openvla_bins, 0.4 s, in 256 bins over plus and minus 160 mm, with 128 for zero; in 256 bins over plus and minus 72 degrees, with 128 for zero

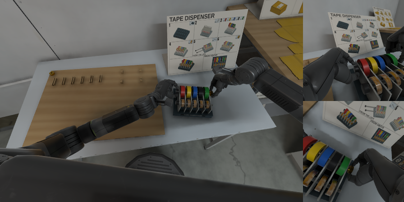R 301 -43 665, -15 69 70, 8 -70 71, 16, tips 15 25 124, 15 68 125, 7 45 63, -10 43 56, -22 42 51. L 123 -51 672, 69 14 71, -6 99 -14, 15, tips 15 -27 125, 15 -68 126, 7 -45 63, -10 -43 56, -22 -42 51. Base. Head 7 58. Camera 621, -1 -50 -87

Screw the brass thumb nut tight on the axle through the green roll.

129 130 127 175 131 126 46 128 127 128 128 129 128 128 128 132 128 126 132 129 127 132 128 127 130 77 125 130 38 128 128 128 128 129 128 128 130 134 128 131 132 129 130 132 128 128 128 128 128
